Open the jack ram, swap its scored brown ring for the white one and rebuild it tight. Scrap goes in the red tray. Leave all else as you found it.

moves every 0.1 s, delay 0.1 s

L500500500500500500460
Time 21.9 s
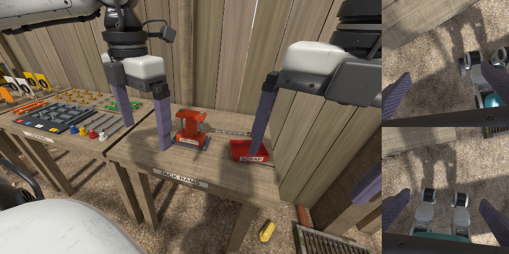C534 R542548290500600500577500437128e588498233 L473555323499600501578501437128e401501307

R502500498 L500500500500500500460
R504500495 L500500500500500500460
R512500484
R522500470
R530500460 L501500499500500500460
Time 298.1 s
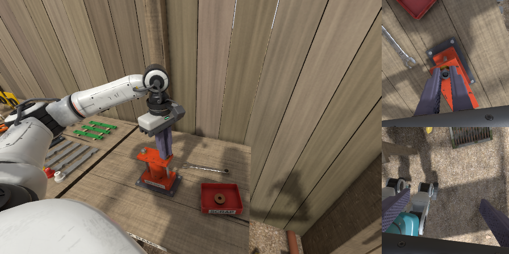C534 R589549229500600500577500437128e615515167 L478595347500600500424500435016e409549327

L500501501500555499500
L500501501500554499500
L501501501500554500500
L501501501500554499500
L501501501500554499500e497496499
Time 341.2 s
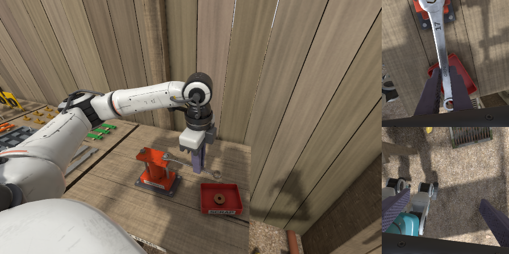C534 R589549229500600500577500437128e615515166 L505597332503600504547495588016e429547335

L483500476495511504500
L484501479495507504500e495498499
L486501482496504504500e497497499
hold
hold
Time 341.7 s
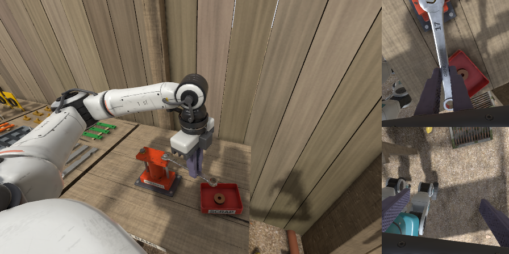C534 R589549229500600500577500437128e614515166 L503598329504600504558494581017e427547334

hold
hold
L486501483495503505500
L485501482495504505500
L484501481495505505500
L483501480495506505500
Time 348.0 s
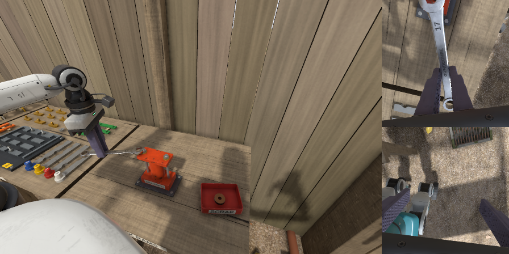C534 R589549229500600500577500437128e615515167 L422596350501600500509500400016e378536289

L504502501
L505501502500500501500
L506501502
L505501502
hold
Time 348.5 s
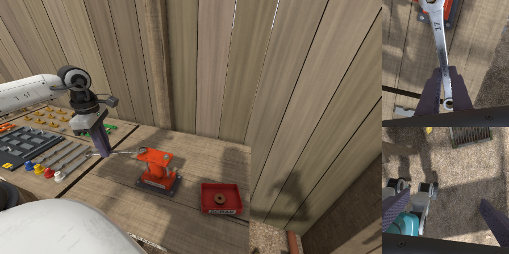C534 R589549229500600500577500437128e615515167 L425597351501600500509500400016e379536291

hold
L500500502500502501500
L500500505500504501500
L500500513500511500500
L500500521500517500500
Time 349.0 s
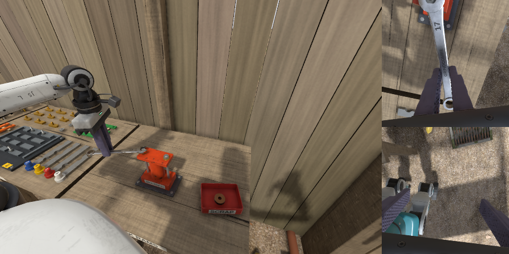C534 R589549229500600500577500437128e615515167 L425597352500600500503500400016e380536294

L502500525501521500500
L504500526501523500500
L507500526501524501500
L510500526501524501500
L513500525501523500500
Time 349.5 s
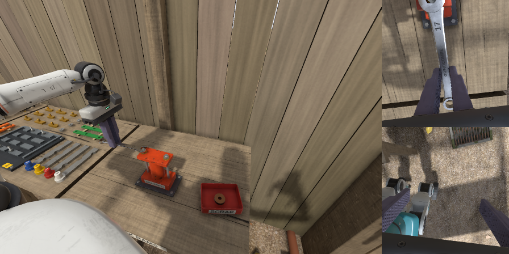C534 R589549229500600500577500437128e615515167 L427597366500600499461500408016e387538306

L515500523501523500500
L517500522501523500500
L520500521501523500500
L522500519502523499500
L524500516502522499500
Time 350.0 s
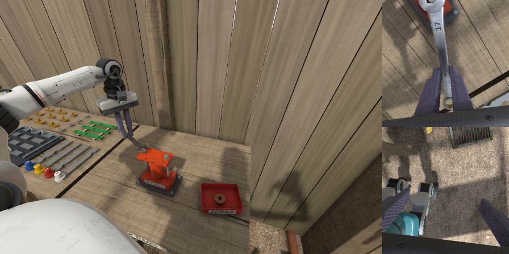C534 R589549229500600500577500437128e615515167 L436597378499600499423499436016e397540318

L525500514501521499500
L527500512501522499500
Re500500500 L529499510502522499500e517499513
L529499508502521499500e516498511
L530500505501521499500e515500510
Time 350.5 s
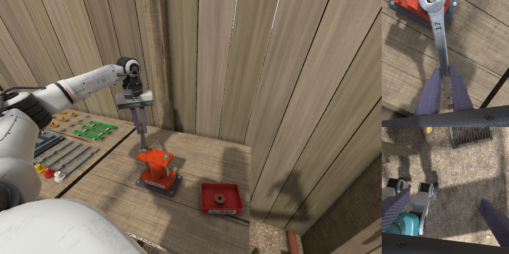C534 R589549229500600500577500437128e615515167 L450597385499600499402499478017e407541326

L531500502501521499500
L531499499501521498500
L531499497501520498500
L531499494501520498500
L531499491501521498500
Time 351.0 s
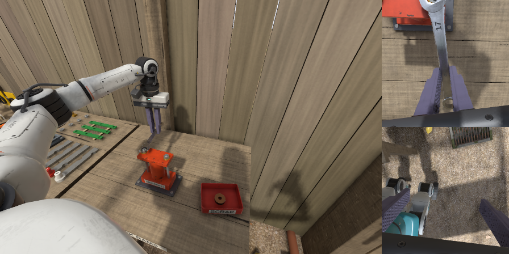C534 R589548229500600500577500437128e615515167 L464597384498600499403499524017e416542331

L530499488501520498500
L528499486500519498500
L525499486500516498500
L521499486500513497500
L518499487500511497500
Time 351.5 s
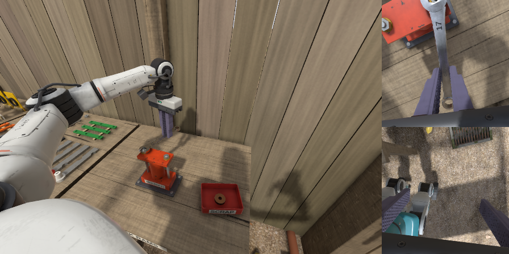C534 R589548229500600500577500437128e615515167 L476597377498600500422498563017e419542332

L516499488500509498500
L514499488500508498500
L513499489500506498500
L510499492499502498500
L508499494499499497500
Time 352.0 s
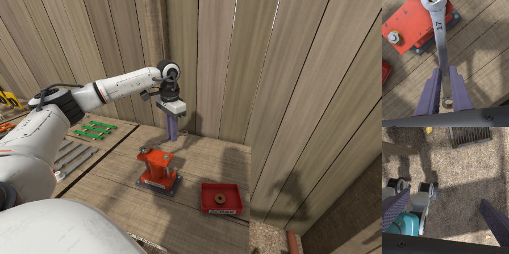C534 R589548229500600500577500437128e615515167 L481597372498600501438498579017e420543333

hold
L505498497500496498500
hold
L505499498
L505499498500496498500
L504498500500501498500
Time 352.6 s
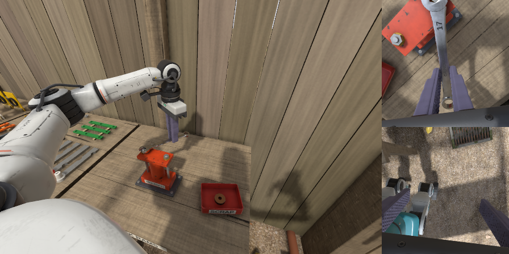C534 R589548229500600500577500437128e615515167 L482597372499600500440499580017e420543333

L502498502500505498500
L499499504500502499500
L496499505500497500500
L499499504
L503499505
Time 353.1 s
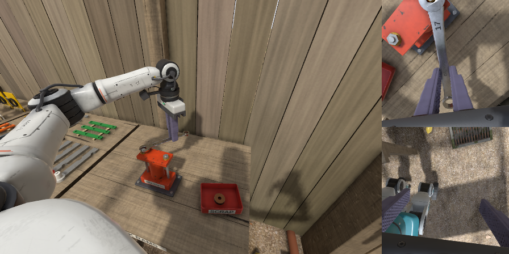C534 R589548229500600500577500437128e615515167 L481597373501600500442500581016e420543333

L507500509
L509500511
L508499509
L505499506
hold
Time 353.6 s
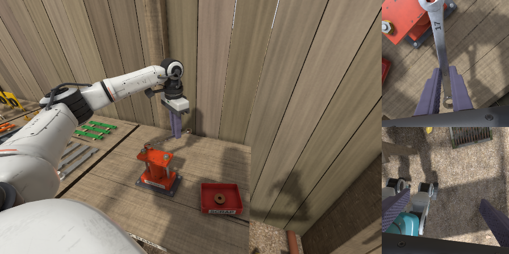C534 R589548229500600500577500437128e615515167 L485597378500600500442500581016e425543335

L501500501
hold
hold
L500498499
L499495499499500501500
L499486500499499501500
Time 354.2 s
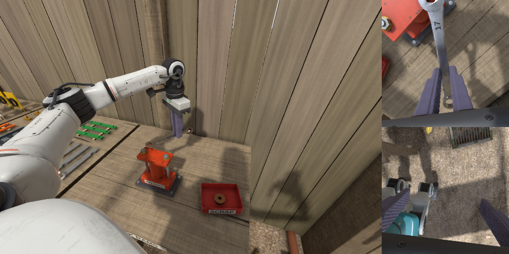C534 R589548229500600500577500437128e615515167 L485596378500600500442500581016e426543335

L498477499500498500500
Re500500499 L491472496500491500500e493488498
L481474491500482500500
L465487485500469501500
L452500479499457501500
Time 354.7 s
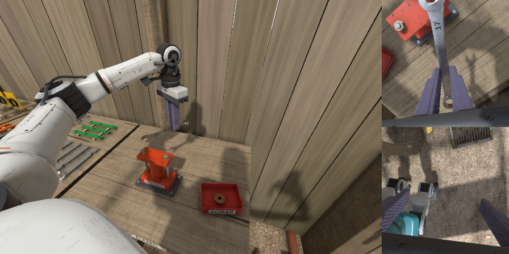C534 R589549229500600500577500437128e615515167 L479584376500600501426500567016e418539332

L445508475499450500500
L442511474499447500500
L442512474499447500500
L445511475499449500500
L454509479499458501500
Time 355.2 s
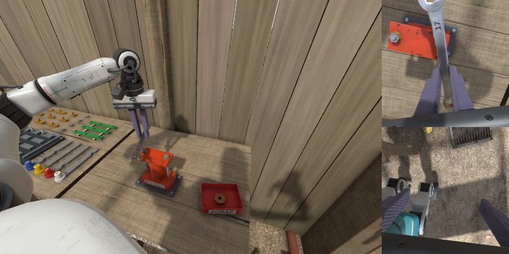C534 R589548229500600500577500437128e615515167 L448590362500600501403501476016e391539311

L466507484499468501500
L481504491499481501500
L492501497499493500500
L498500500500498500500
hold
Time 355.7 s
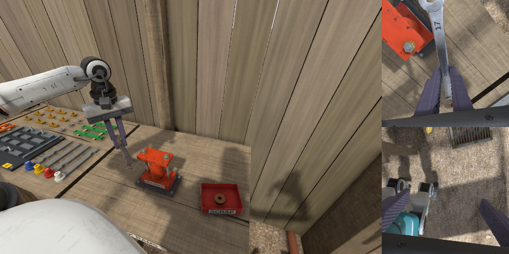C534 R589548229500600500577500437128e615515167 L435592356500600500421500438016e384538302

L500500500
hold
hold
L499499499499499500500
L497497499499496500500
L491493496500485500500e495502493
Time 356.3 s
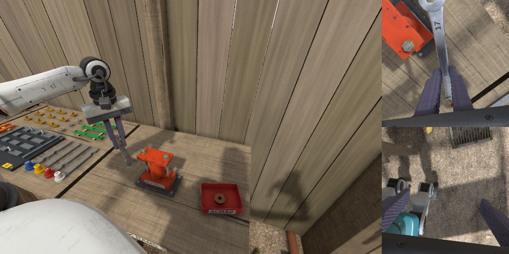C534 R589548229500600500577500437128e615515167 L434592355500600499425499434016e384537302

L484488493500472500500e492502487
L476483490500459500500e490500482
L472482488500451500500e489501479
L474490488499455500500e489497477
L479502490499464500500e492492480
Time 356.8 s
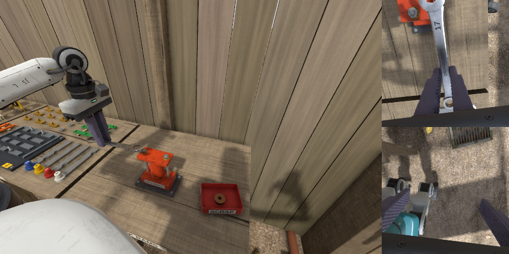C534 R589548229500600500577500437128e615515167 L422585350500600500487500401016e379538292

L487517495499478501500
L494529498500490500500
L498528499
L500520499
L500510500500500500500
